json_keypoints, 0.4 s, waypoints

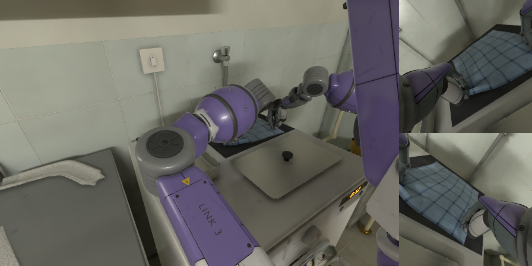R 593 -289 16, 0 -1 -100, 100 -4 0, 0, tips 16 47 120, 21 55 124, 4 58 123, -12 57 122. L 600 -86 17, 1 0 -100, -100 3 -1, 0, tips 17 -48 120, 22 -59 125, 4 -61 123, -12 -59 122. Base. Camera 161 283 376, 77 -42 -49, -50 -86 -5
{"right": {"points": [593.8, -288.2, 136.4, 583.5, -288.4, 16.4, 603.5, -289.2, 16.3], "thumb": [15.5, 47.5, 120.0], "index": [21.3, 55.3, 123.6], "middle": [4.2, 57.8, 122.5], "ring": [-12.4, 57.5, 121.7]}, "left": {"points": [599.0, -86.2, 137.5, 589.7, -85.8, 17.4, 609.7, -86.5, 17.5], "thumb": [17.1, -47.9, 119.5], "index": [21.6, -59.3, 124.9], "middle": [4.1, -60.6, 122.6], "ring": [-12.4, -58.8, 121.8]}, "base": [0.0, 0.0, 0.000]}

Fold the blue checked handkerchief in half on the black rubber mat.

{"right": {"points": [594.4, -288.3, 139.3, 566.1, -287.8, 19.4, 621.9, -289.8, 19.3], "thumb": [15.1, 19.7, 124.5], "index": [20.7, 78.7, 125.1], "middle": [4.2, 74.3, 124.9], "ring": [-12.4, 73.2, 121.7]}, "left": {"points": [599.3, -86.6, 136.4, 589.9, -86.2, 16.3, 609.8, -86.9, 16.4], "thumb": [16.1, -48.5, 120.3], "index": [20.6, -50.4, 123.1], "middle": [4.1, -60.5, 124.0], "ring": [-12.4, -56.5, 121.8]}}
